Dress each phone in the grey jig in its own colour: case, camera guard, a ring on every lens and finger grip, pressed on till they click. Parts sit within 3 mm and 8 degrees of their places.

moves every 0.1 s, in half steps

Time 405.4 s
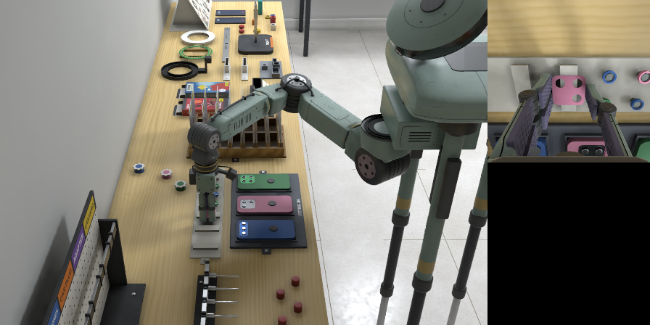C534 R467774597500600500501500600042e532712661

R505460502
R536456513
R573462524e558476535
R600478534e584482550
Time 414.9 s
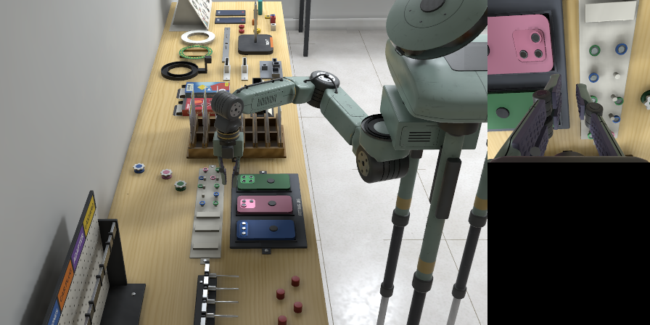C534 R481762623501600499400501498019e555716674

R443504592501410502500e497504499
R443510592501410502500e490518498
R443516592503412501500e485520497
R448518583501418502500e484514495
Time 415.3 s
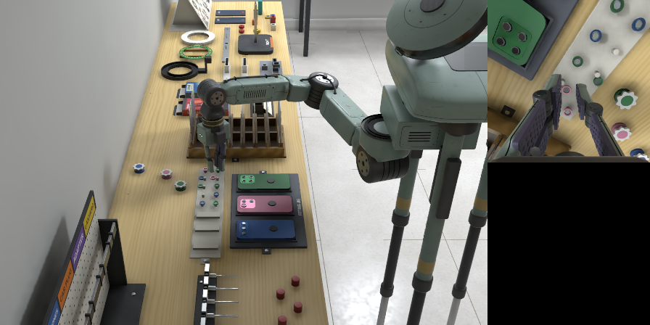C534 R470764642501600499421500439019e553718674

R457516569501430502500
R468512552501450502500
R482506527503472501500
hold
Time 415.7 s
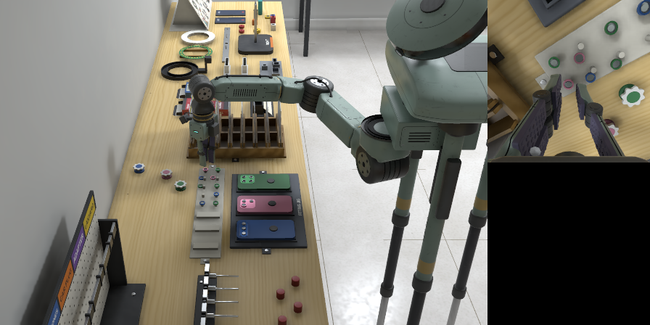C534 R463766654501600499449500414019e550720672

hold
R500500500
R498504501501498502504
R498518501501490502500
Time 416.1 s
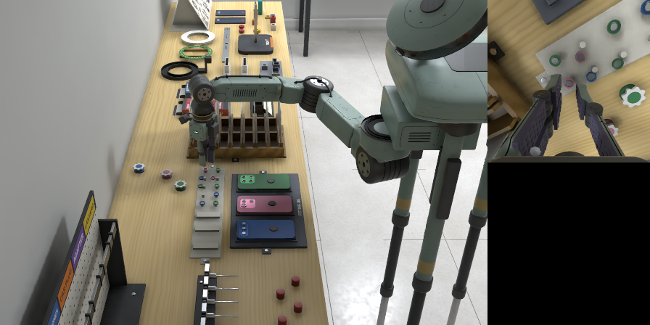C534 R463767654500600500450500413020e550720672

R498532501500484500500
R498532501500488500500
R498524501
R500512500
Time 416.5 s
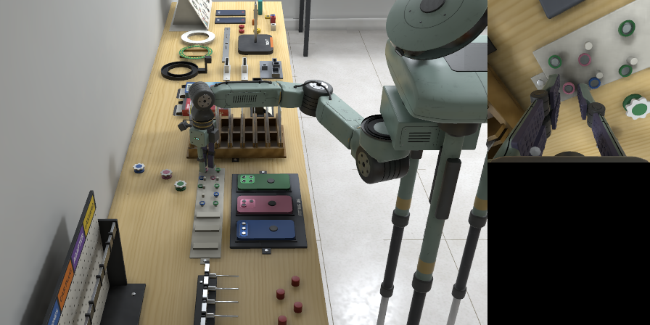C534 R463772654500600500457500410023e550724673

hold
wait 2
R499500498500500500487
hold
hold
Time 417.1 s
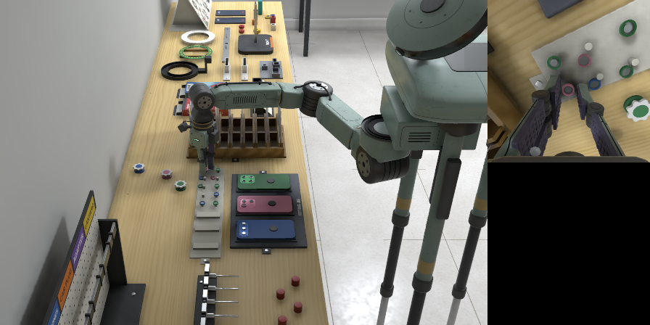C534 R462773654500600501457500410018e550724673

hold
R501500502500500500493
hold
R500500500
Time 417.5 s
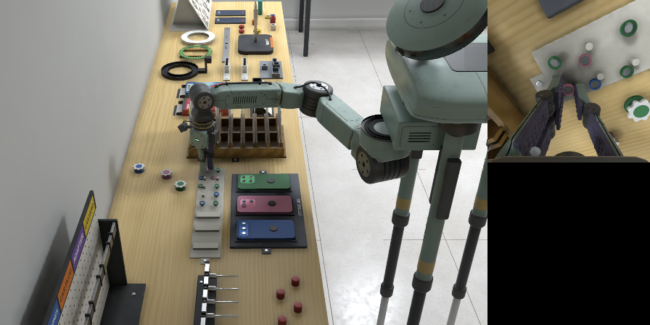C534 R463773654500600501457500410014e550724673

R499500498500500500504
R500488500
R500468500e499476498
R514456484500496500500
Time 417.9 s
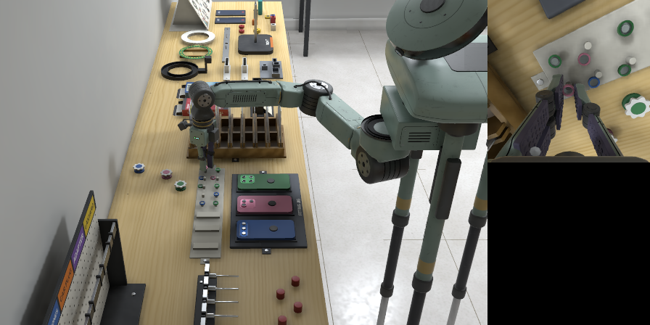C534 R462770654500600501457500410014e550722673

R536458457500490500500
R559468430500484500500
R574476411499480498500e535476511
R583486399499478498500e539460510
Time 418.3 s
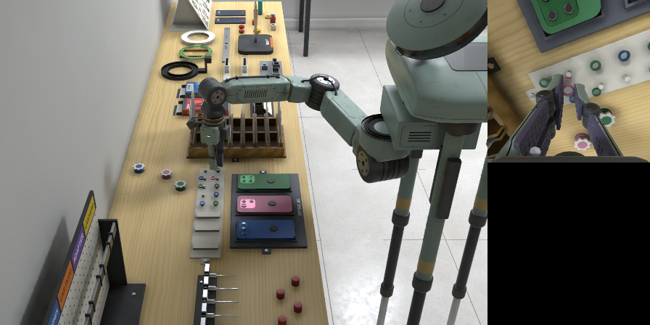C534 R473763641499600501467501406014e556718675

R586498396499476498500e530470507
R583510399496476497500e518492504
R582516400496478497500e508502503
R572518412499480498500e501504502
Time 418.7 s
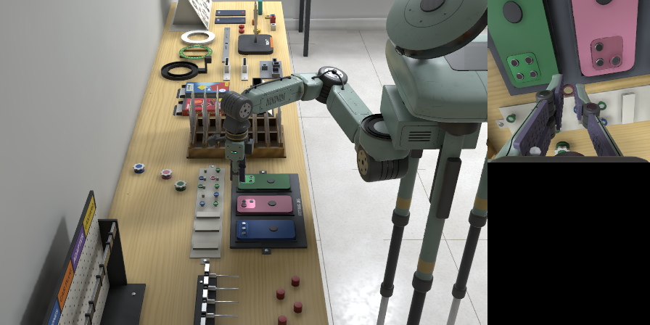C534 R490764620499600501483501401014e560714676

R557516431499484498500
R535512455496490497500
R518506478
hold
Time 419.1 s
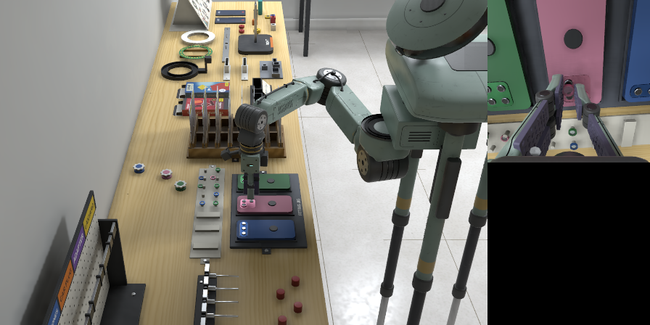C534 R499766609500600500491500400014e559715676

R500500500500500500500
hold
R500508500
R500518500
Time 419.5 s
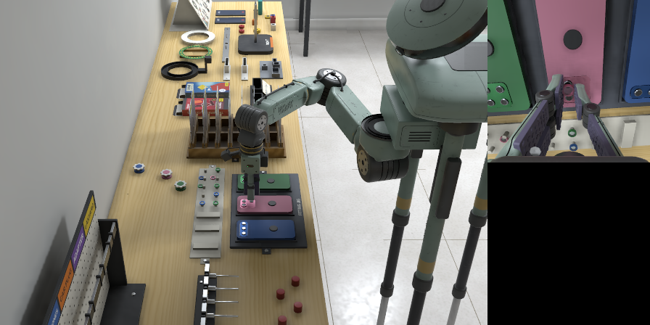C534 R499767609500600500491500400014e559715676

R500524500
R498518501
R500514500
R500514500
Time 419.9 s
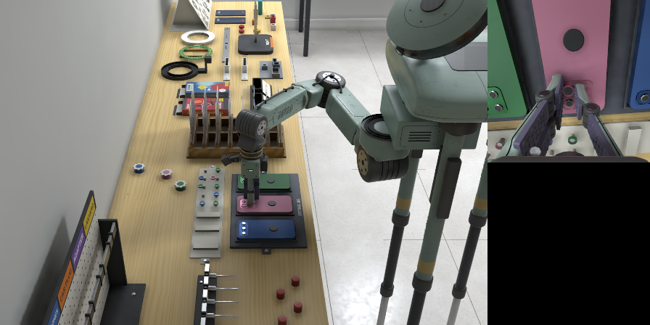C534 R499771609500600500491500400014e559718676

R500514500
R500514500
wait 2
R500508500502500499510
R500504500502500499505
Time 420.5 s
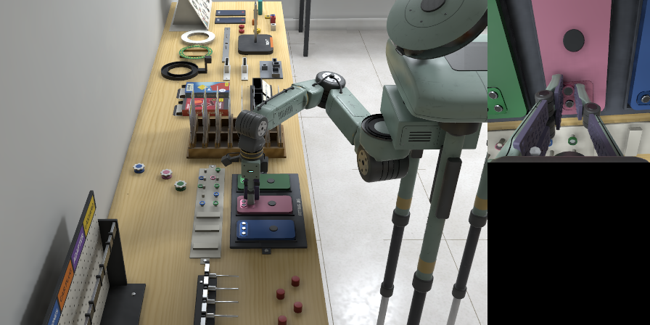C534 R499771609500600501491501400016e559718676

R500502500500500500500
R500500500e502494499
R500488500e502488499
R496474505e501482497
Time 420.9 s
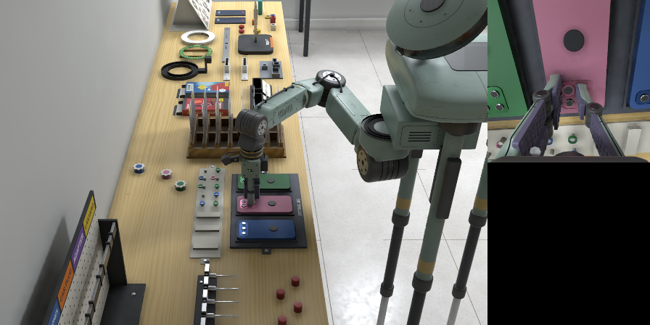C534 R499769609500600500491500400019e559717676

R473464531e504484498
R449464562e504490500
R425472587e500496500
R415486602e489502496
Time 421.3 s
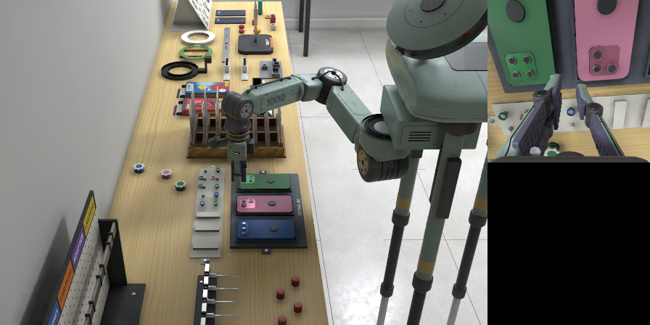C534 R489763620500600500491500400019e560714676

R412504605e485508497
R413516603e477514494
R428520584e476510492
R449518562
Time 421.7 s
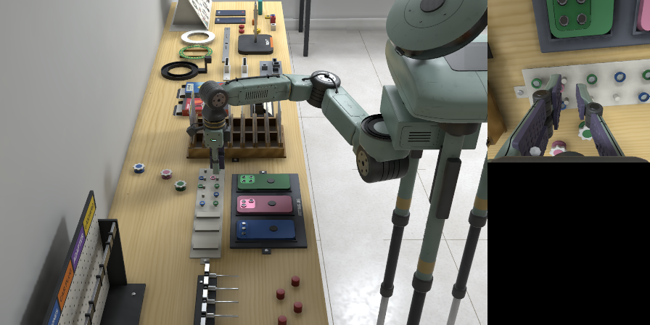C534 R471765643501600500491500400019e555717674

R472510532
R490504512
hold
hold
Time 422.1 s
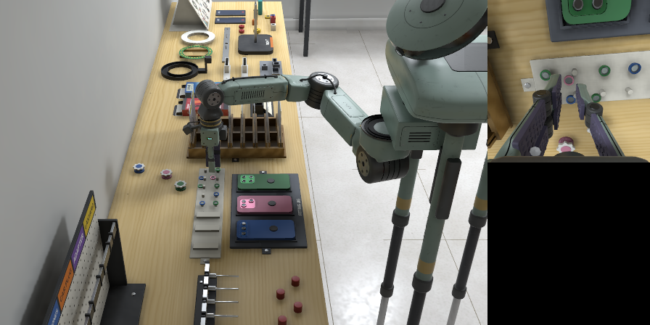C534 R469766645500600500491500400019e554717674

hold
R499518498500500500504
R497534499
R498540501
